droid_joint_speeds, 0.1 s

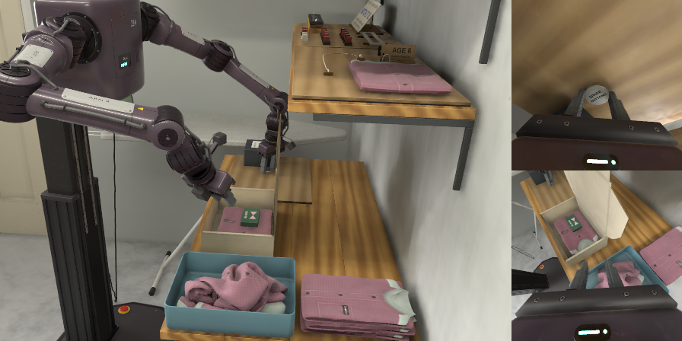R joints 62 76 -79 102 -46 18 47, 487 -255 257, 23 60 -77, 93 -36 0, 32. L joints 57 42 -94 39 -63 -1 57, 459 474 26, -15 10 -98, -53 -85 0, 44. Torso joints 922. Base. Camera 776 -1262 798, -19 89 -41, 98 22 2

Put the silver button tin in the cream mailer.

[0.00, 0.00, 0.00, 0.01, 0.00, 0.00, 0.00, 0.71, 0.05, 0.16, 0.05, 0.26, -0.07, -0.09, 0.07, 0.67, 0.001, 0.000, 0.000, 0.00]
